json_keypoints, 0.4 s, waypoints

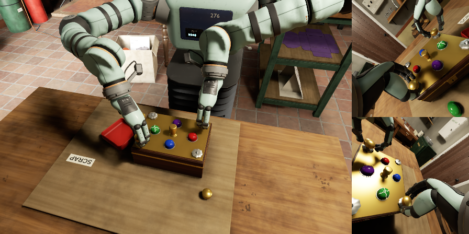R 605 -78 115, 0 -1 -100, 67 74 -1, 27, tips 13 20 105, 21 60 106, 6 59 105. L 506 71 116, 0 1 -100, -100 -7 0, 25, tips 11 -20 104, 21 -58 105, 6 -58 105. Base. Camera 946 119 558, -68 -20 -70, -26 97 -2
{"right": {"points": [605.1, -76.6, 234.9, 589.4, -95.1, 115.1, 620.7, -60.8, 114.7], "thumb": [12.5, 20.4, 104.5], "index": [20.6, 59.6, 105.9], "middle": [5.6, 59.5, 105.4]}, "left": {"points": [505.9, 70.4, 235.8, 483.3, 69.9, 115.8, 528.3, 72.9, 115.8], "thumb": [11.4, -20.4, 104.1], "index": [20.9, -57.9, 105.1], "middle": [5.5, -58.3, 104.9]}, "base": [0.0, 0.0, 0.000]}

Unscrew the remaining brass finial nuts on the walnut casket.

{"right": {"points": [606.6, -76.3, 234.4, 582.0, -75.4, 114.6, 629.5, -77.5, 114.2], "thumb": [12.6, 20.1, 104.6], "index": [20.5, 59.6, 105.9], "middle": [5.6, 59.3, 105.4]}, "left": {"points": [506.1, 73.5, 235.0, 489.9, 91.4, 115.1, 522.3, 57.2, 114.9], "thumb": [12.4, -19.4, 104.1], "index": [19.9, -58.8, 105.1], "middle": [5.5, -59.6, 104.9]}, "base": [0.1, 0.0, 0.000]}
